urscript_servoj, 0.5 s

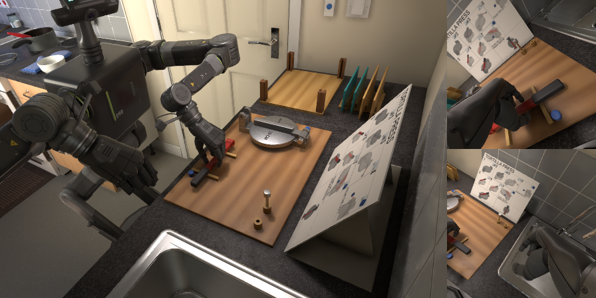R joints 116 83 -78 114 97 -81 39, 412 -346 215, 0 26 -96, 100 0 0, 16, tips 15 25 124, 15 68 125, 6 44 74, -10 41 66, -21 39 60. L joints 100 9 -93 109 57 -88 93, 429 -77 38, 0 0 -100, -99 14 0, 15, tips 15 -25 124, 15 -68 125, 6 -44 74, -10 -40 66, -21 -39 59. Torso joints 255. Base. Camera 784 -688 657, -35 69 -63, 92 38 -9
servoj([2.0317, 1.4531, -1.3674, 1.9912, 1.6943, -1.4143, 0.6816]) # right
rq_move(212) # right
set_thumb([0.015, 0.025, 0.124]) # right
set_index([0.015, 0.068, 0.125]) # right
set_middle([0.006, 0.044, 0.074]) # right
set_ring([-0.010, 0.041, 0.066]) # right
set_little([-0.021, 0.039, 0.060]) # right
servoj([1.7390, 0.1622, -1.6245, 1.9031, 0.9968, -1.5285, 1.6311]) # left
rq_move(214) # left
set_thumb([0.015, -0.025, 0.124]) # left
set_index([0.015, -0.068, 0.125]) # left
set_middle([0.006, -0.044, 0.074]) # left
set_ring([-0.010, -0.040, 0.066]) # left
set_little([-0.021, -0.039, 0.059]) # left
set_torso([0.255])
set_base([0.000, 0.000, 0.0000])

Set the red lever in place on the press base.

set_thumb([0.015, 0.024, 0.124]) # right
set_middle([0.006, 0.044, 0.075]) # right
rq_move(244) # left
set_thumb([0.016, -0.033, 0.124]) # left
set_index([0.016, -0.061, 0.125]) # left
